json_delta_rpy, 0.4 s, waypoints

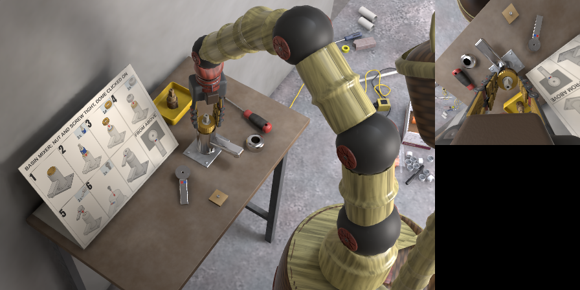R 488 -354 139, 5 -2 -100, 84 55 3, 49. Base. Camera 171 661 1493, 16 -56 -81, -96 -27 0

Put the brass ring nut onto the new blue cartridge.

{"arm": {"position": {"x": 0.4, "y": 1.1, "z": -2.5}, "rotation": {"roll": -0.3, "pitch": -1.3, "yaw": 0.0}, "grip": 0.29}, "base": {"forward": 0.1, "left": -0.1, "turn_left": 0.0}}
